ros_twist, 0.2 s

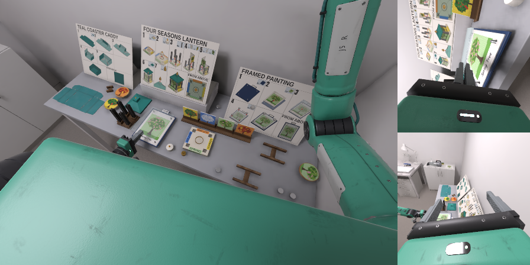R 596 67 660, 29 92 -26, 93 -20 32, 110. L 423 407 79, 97 -17 -18, -18 3 -98, 3. Base. Camera 118 20 771, 48 13 -87, 26 -97 0

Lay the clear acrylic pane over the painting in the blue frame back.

right_twist: {linear: {x: 0.000, y: 0.000, z: 0.000}, angular: {x: 0.00, y: 0.00, z: 0.00}}
right_gripper: {position: 0.110}
left_twist: {linear: {x: 0.004, y: 0.000, z: -0.036}, angular: {x: 0.01, y: -0.01, z: 0.02}}
left_gripper: {position: 0.000}
cmd_vel: {linear: {x: 0.000, y: 0.000}, angular: {z: 0.00}}
